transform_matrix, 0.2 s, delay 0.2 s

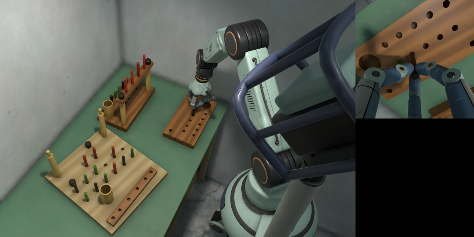R 359 -327 102, 3 12 -99, 88 47 8, 6, tips 0 -10 146, 8 5 146, -11 6 146. Camera 98 601 1207, 21 -58 -78, -90 -42 7
matrix: -0.480 0.877 0.028 0.359 0.872 0.474 0.120 -0.327 0.092 0.082 -0.992 0.102; gripper: 0.006; thumb: 0.000 -0.010 0.146; index: 0.008 0.005 0.146; middle: -0.011 0.006 0.146

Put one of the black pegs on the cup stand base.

matrix: -0.487 0.873 0.028 0.359 0.870 0.482 0.106 -0.325 0.079 0.076 -0.994 0.092; gripper: 0.000; thumb: 0.000 0.003 0.138; index: -0.010 -0.005 0.133; middle: 0.008 -0.005 0.133
